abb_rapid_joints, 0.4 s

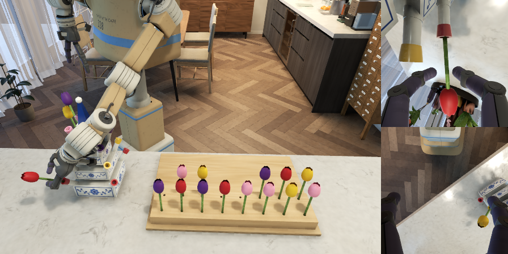R joints 116 -16 -89 87 -84 25 104, 282 37 340, 0 0 -100, 0 100 0, 126, tips 0 -74 146, 0 74 147. L joints 52 1 60 45 -16 -89 -141, 569 318 138, 36 -59 -73, 48 78 -40, 23, tips 0 20 146, 0 -19 147. Torso joints 742. Base. Camera 678 1019 714, -59 -57 -57, -69 73 0
T_ROB_R: MoveAbsJ [116.2,-16.2,-89.4,86.8,-84.4,25.4,104.4], vmax, fine, tool0;
T_ROB_R: g_MoveTo 126.1;
T_ROB_R: Set_thumb [0.0,-74.4,146.1];
T_ROB_R: Set_index [0.0,73.6,146.7];
T_ROB_L: MoveAbsJ [51.8,1.4,59.7,45.5,-15.8,-89.5,-140.7], vmax, fine, tool0;
T_ROB_L: g_MoveTo 22.6;
T_ROB_L: Set_thumb [0.0,19.9,146.0];
T_ROB_L: Set_index [0.0,-19.3,146.6];
Set_torso [742.3];
Set_base [0.0,0.0,0.0];

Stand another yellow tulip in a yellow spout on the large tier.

T_ROB_L: MoveAbsJ [52.4,2.0,62.6,50.9,-17.5,-95.0,-140.6], vmax, fine, tool0;
T_ROB_L: Set_thumb [0.0,20.1,145.6];
T_ROB_L: Set_index [0.0,-19.1,146.7];
